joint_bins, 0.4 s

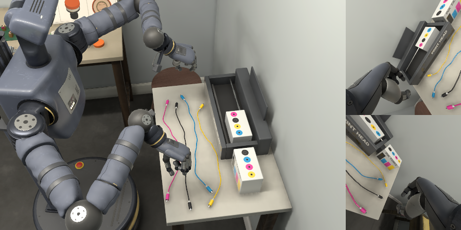R joints 81 49 -73 124 46 -101 52, 518 -225 182, 6 -37 -93, 100 9 2, 14, tips 15 25 124, 16 65 125, 6 44 74, -10 40 66, -21 39 60. L joints 96 46 -82 122 58 -105 61, 505 211 230, 0 37 -93, -100 0 0, 16, tips 15 -25 124, 15 -68 125, 6 -43 74, -10 -40 66, -21 -39 60. Torso joints 598. Base. Camera 595 -853 1190, -9 65 -76, 99 10 -3

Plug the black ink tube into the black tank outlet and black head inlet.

125 114 100 120 90 121 116 21 128 134 127 128 125 128 128 128 127 128 128 128 128 128 127 150 107 60 141 116 126 161 32 128 129 129 127 125 129 128 128 128 128 128 128 128 128 128 127 128 128 128
